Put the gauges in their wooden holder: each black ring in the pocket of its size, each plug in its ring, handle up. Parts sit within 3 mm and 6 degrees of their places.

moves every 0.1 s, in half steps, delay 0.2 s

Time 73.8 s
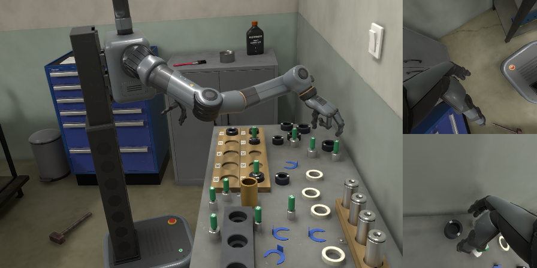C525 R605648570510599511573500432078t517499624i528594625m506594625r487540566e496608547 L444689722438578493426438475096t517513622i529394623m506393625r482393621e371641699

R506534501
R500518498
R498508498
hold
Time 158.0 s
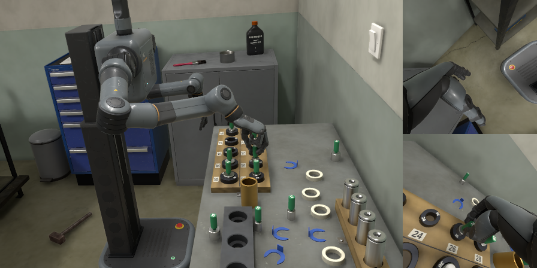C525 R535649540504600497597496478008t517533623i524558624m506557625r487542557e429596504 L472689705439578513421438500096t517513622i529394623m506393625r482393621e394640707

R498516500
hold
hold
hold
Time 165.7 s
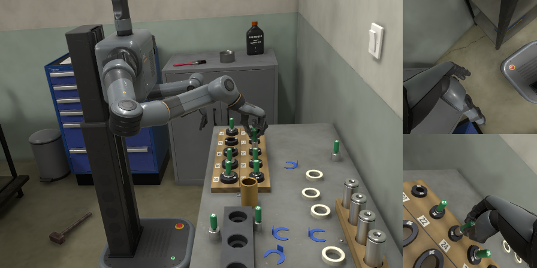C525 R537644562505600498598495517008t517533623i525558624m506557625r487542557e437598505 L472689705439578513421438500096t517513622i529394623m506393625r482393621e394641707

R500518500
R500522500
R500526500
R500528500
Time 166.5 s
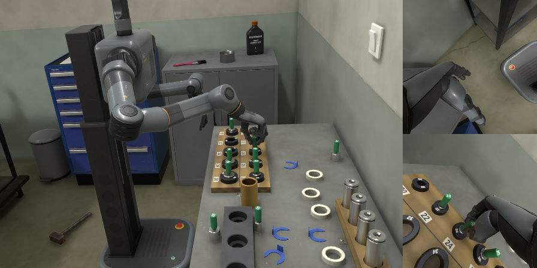C525 R538651563505600498598495517008t517533623i525558624m506557625r487542557e437602507 L472689705439578513421438500096t517513622i529394623m506393625r482393621e394641707

hold
R498510498t502518494i499490497m500490495
R498502500t500506498i500497499m500496498
R500502500t500499500i500501500m500501500
R500500498t500499500m500501500
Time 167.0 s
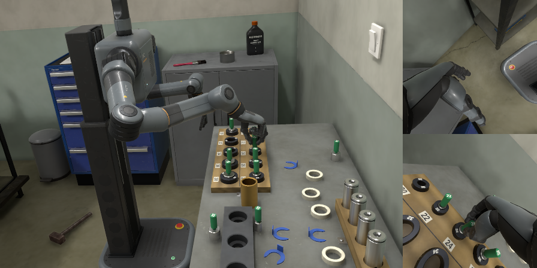C525 R537651563505600498598495517009t517533623i525559625m506557625r487542557e436603507 L472689705439578513421438500096t517513622i529394623m506393625r482393621e394641707

R498488498t500499500i500502500m500502500
R500472498t500498500i500502500m500502500
R512450498500502500500t500495500i501505500m500507500r500499501
R524440497500506498500t500489500i501511500m500513499r500499505
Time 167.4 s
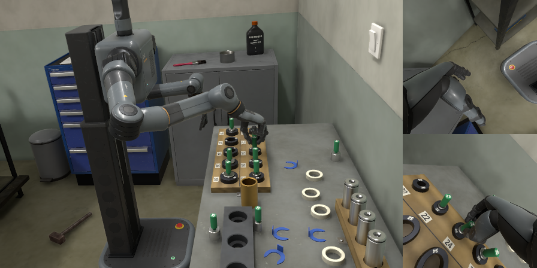C525 R537650562505600498598495517014t517530623i525561625m506560625r487542557e436602506 L472689705439578513421438500096t517513622i529394623m506393625r482393621e394641707

R549442491502514498500t500489500i501512500m500514499r500499505e540490509
R573454486501520496500t500493500m500509500r500499506e557502518
R591468483501524496500r500499505
R597482483501526494500
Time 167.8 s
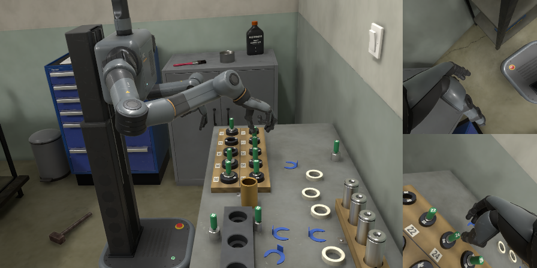C525 R545638561506600499599494510036t517520623i526572625m506573624r487541562e441599507 L472689705439578513421438500096t517513622i529394623m506393625r482393621e394641707

R599494484499526494500r500500502
R597504485499526494500r500500501
R597510485499526492500
R597514483499526492500
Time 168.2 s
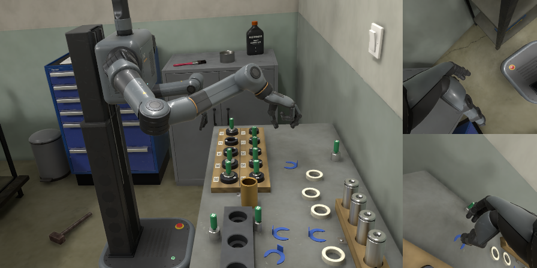C525 R566634557509600498599491491040t517519623i526574625m506575625r487540566e457603514 L472689705439578513421438500096t517513622i529394623m506393625r482393621e394641707

R598518482499526492500
R597518483499526492500
R593520485497526492500e563490572
R587522486497524494500e563482578
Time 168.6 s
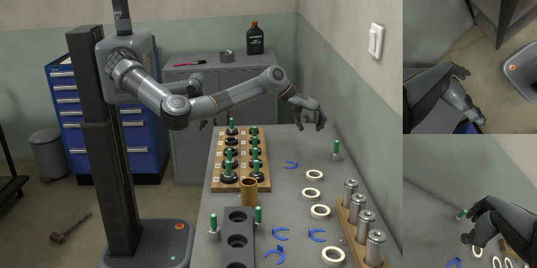C525 R587637554512599496595487472040t517519623i526574625m506575625r487540566e472606527 L472689705439578513421438500096t517513622i529394623m506393625r482393621e394641707

R573522488497520494500
R555522490497514494500
R535518493497510496500
R518514496499506496500
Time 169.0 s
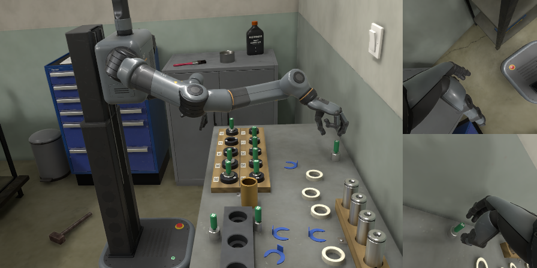C525 R604642551514599493589484457040t517519623i526575625m506575625r487540566e485602544 L472689705439578513421438500096t517513622i529394623m506393625r482393621e394641707

R508508497
hold
hold
hold
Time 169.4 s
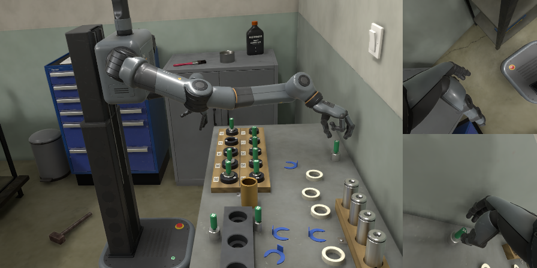C525 R608644550516598492587482453040t517519623i526575625m506575625r487540566e489601552 L472689705439578513421438500096t517513622i529394623m506393625r482393621e394641707

hold
R496516499t500502501i500497500m500497500
R494530499t500505501i500495500m500494500
R496536501t500505500i500495500
R500532500t500506500i500495500m500494500
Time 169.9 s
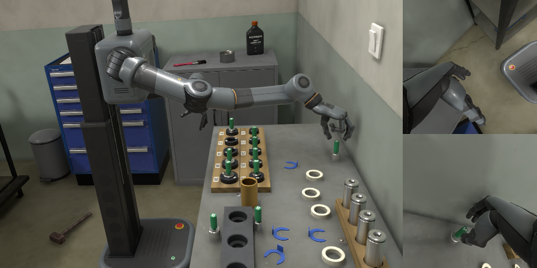C525 R608646550516598492587482453037t517519624i526573625m506573625r487540566e489602551 L472689705439578513421438500096t517513622i529394623m506393625r482393621e394641707

R500526500t500506500i500495500m500494500
R500516502i500495500m500494500
Rt500505500i500495500m500494500
Rt500505500i500495500m500494500
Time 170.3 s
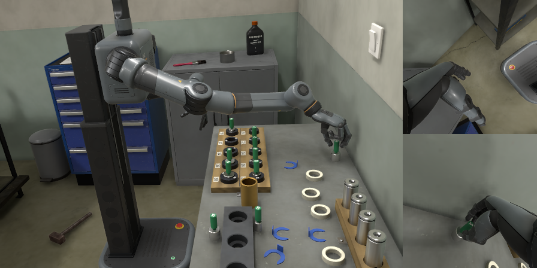C525 R608652550516598492587482453023t517527624i525567625m506565625r487540566e488604553 L472689705439578513421438500096t517513622i529394623m506393625r482393621e394641707

Rt500506500i499495500m500494500
Rt500506500i499495500m500494500
Rt500501499i499494500m500499499
Rt500507498i500497499m500496498
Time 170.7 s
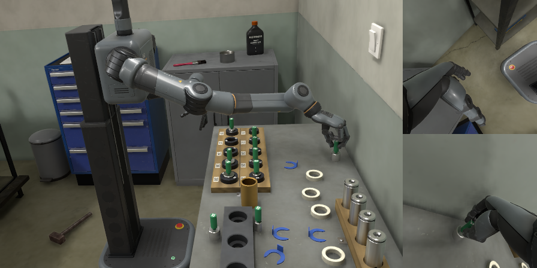C525 R608653550516598492587482453013t517531624i525561625m506559626r487540566e488604554 L472689705439578513421438500096t517513622i529394623m506393625r482393621e394641707

Rt502517495i499493497m500492496r500500498
Rt503526490i499490495m500488494r500500497
R498500500t502521493i499492497m500490496
R498498500i499491497m500490495r500500497
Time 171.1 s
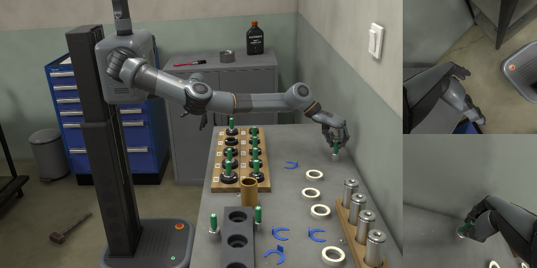C525 R608653550516598492587482453010t517532624i525559625m506558625r487540565e488604553 L472689705439578513421438500096t517513622i529394623m506393625r482393621e394641707

R494486499500498500500t502518494r500500497
R487474496500494500500
R462464487500484500500r500500497
R433462481500472500500t502520493i499490496m500489495e436510392
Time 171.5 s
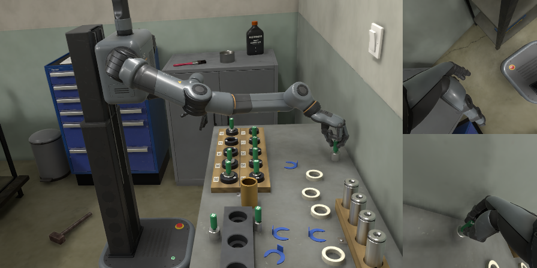C525 R607651550516598492587482454009t517533624i525559625m506558625r487540561e488605552 L472689705439578513422438500096t517513622i529394623m506393625r482393621e394641707

R414462480500466502500t502523492i499489496m500488495r500501497e421502386
R411466482500462502500t503525490i499488495m500487494e419494398
R412470488500462502500t503526489i499487495e417486411
R412472494500462502500r500501499e419476422
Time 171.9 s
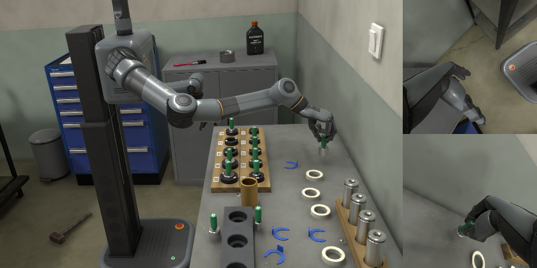C525 R593644546517598495595482473009t517533624i525559624m506558625r487541558e476606532 L472689705439578513422438500096t517513622i529394623m506393625r482393621e394641707

R413474500500462502500e422468432
R415476500502462502500 L498500500
R415478502502462502500
R416476506500462502500
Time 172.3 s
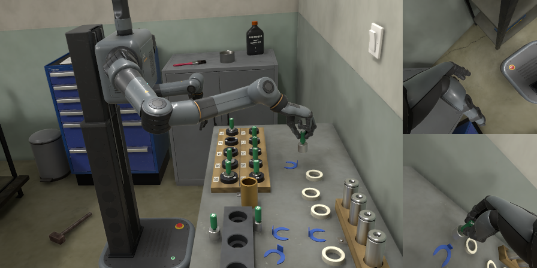C525 R574639545518598499598482501008t517534623i525559624m506558625r487542557e458602515 L472689705439578513422438500096t517513622i529394623m506393625r482393621e395640707

R417476512500462502500
R417476516500460502500
R418478518502462502500
R418478521502462502500
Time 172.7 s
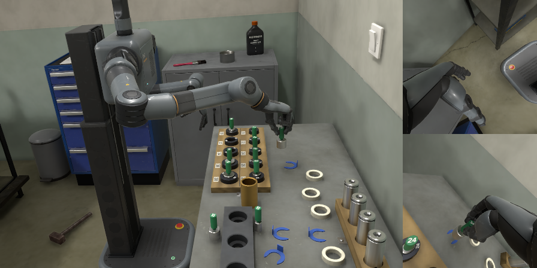C525 R556634547517598504594483528008t517534623i525559624m506558625r487542557e443591505 L472689705439578513422438500096t517513622i529394623m506393625r482393621e394641707

R417480526500462502500
R419486529500462502500
R420494533500462502500
R422502537502462502500
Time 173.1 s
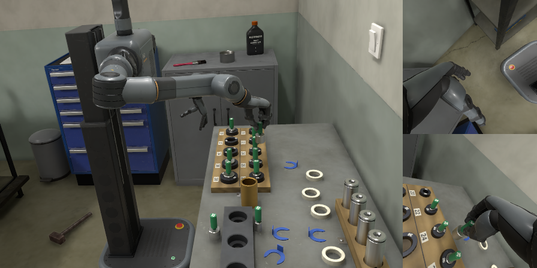C525 R538630552515599508583483554008t517534623i525559624m506558625r487542557e430575502 L472689705439578513422438500096t517513622i529394623m506393625r482393621e394641707

R425516541502464502500
R431528540502466500500
R448540531500474500500
R465544523500482500500
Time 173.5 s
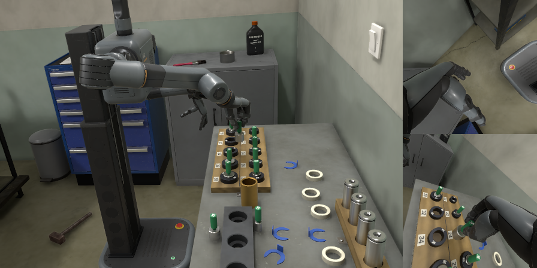C525 R521633560512599512565483574008t517534623i525559624m506558625r487542557e424562503 L472689705439578513422438500096t517513622i529394623m506393625r482393621e394641707

R482538513502490502500
R493524505
R498510500 L500500500
hold
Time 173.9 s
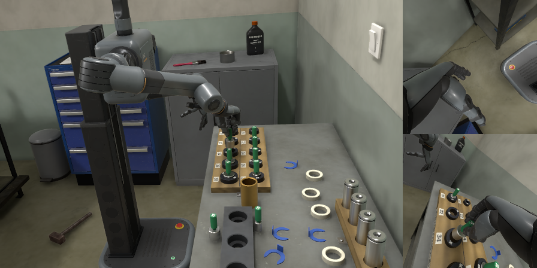C525 R515641564510599513556483581008t517534623i525559624m506558625r487542557e423564503 L472689705439578513421438500096t517513622i529394623m506393625r482393621e394641707

hold
R502500498500500498500
R501504496499500496500
R502508498499500496500
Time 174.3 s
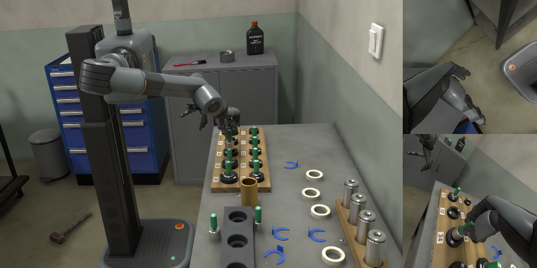C525 R515642564510599513556483581008t517534623i525559624m506558625r487542557e423566502 L472689705439578513421438500096t517513622i529394623m506393625r482393621e394641707

R500510500
R500514502
R500518502
R500520500
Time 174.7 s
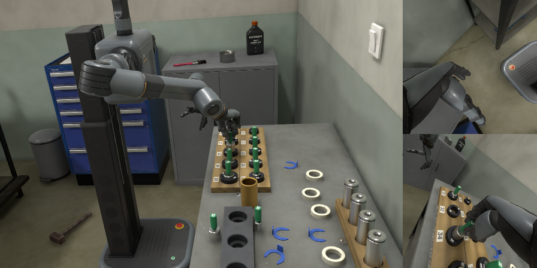C525 R515645564512598513556482581008t517534623i525559624m506558625r487542557e423567502 L472689705439578513421438500096t517513622i529394623m506393625r482393621e394641707

R498522498e506512499
R498526500e502516498
R500524500e502516498
R500520498
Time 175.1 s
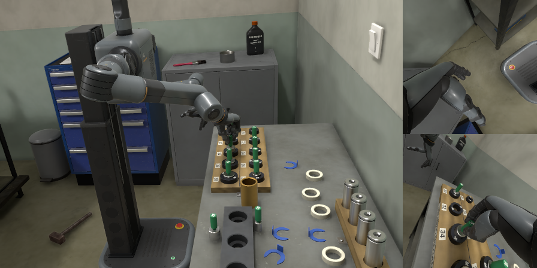C525 R515649564513598513556482581008t517534623i525559624m506558625r487542557e424570502 L472689705439578513421438500096t517513622i529394623m506393625r482393621e394640707

R500514498
hold
hold
R500508498t502519493i499490496m500490495r500501499
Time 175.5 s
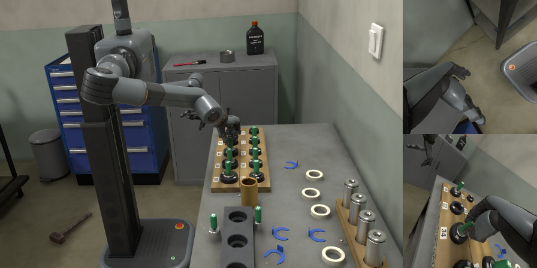C525 R515650564513598513556482581008t517534623i525559624m506558625r487542557e424572502 L472689706439578513421438500096t517513622i529394623m506393625r482393621e394640707

R498500498t501506498i500496499m500496498r500501500
Rt500499500i500501500m500501500r500499500
R500498498t500499500i500501500m500501500r500499501
R500484498t500499500i500502500m500502500
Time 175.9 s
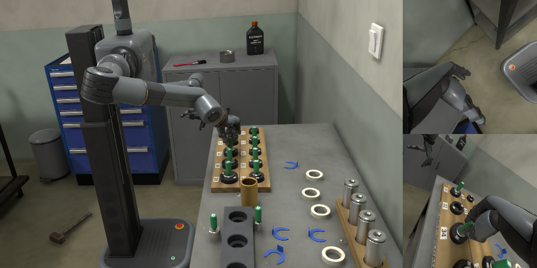C525 R515650564512598513556482581010t517533623i525560625m506558625r486543557e424572502 L472689705439578513421438500096t517513622i529394623m506393625r482393621e394640707

R501468496t500498500i500502500m500502500
R510454484500506500500t500495500i501505500m500507500r500500501
R519452465498512500500t500490500i501512500m500512500r500499505
R532460439498520502500t500489500i501512500m500512500r500498506
